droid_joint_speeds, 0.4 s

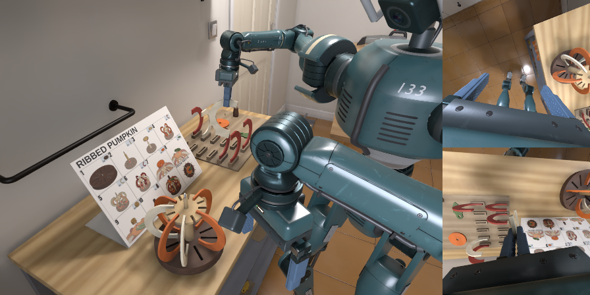R joints 88 125 -81 130 -83 89 48, 208 -480 299, 11 3 -99, 68 72 10, 6. L joints 91 29 -78 93 -89 102 -116, 477 109 327, 0 0 -100, 0 -100 0, 110. Torso joints 471. Base. Camera 686 334 719, -41 -73 -54, -87 49 -1

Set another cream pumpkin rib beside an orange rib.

[-0.05, -0.45, 0.00, 0.36, -0.13, -0.06, -0.78, 1.00, 0.00, 0.00, 0.00, 0.00, 0.00, 0.00, 0.00, 0.00, -0.002, 0.000, 0.000, 0.000]
